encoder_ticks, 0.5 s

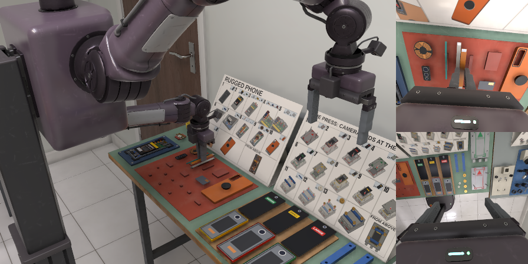R joints -11 133 3 103 -69 38 116, 426 -447 452, 0 0 -100, 0 -100 0, 110. L joints 13 -1 -5 72 3 -85 2, 518 188 47, 1 1 -100, 0 -100 -1, 11. Torso joints 855. Base. Camera -194 -896 838, 48 74 -47, 82 -57 -6
1927,3556,2084,3216,1268,2481,3362,110,2197,2035,1989,2867,2084,1086,2073,11,855,0,0,2048

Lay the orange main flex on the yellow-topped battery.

1925,3556,2084,3214,1269,2481,3361,110,2103,2063,2168,2981,2013,1060,1969,7,855,0,0,2048
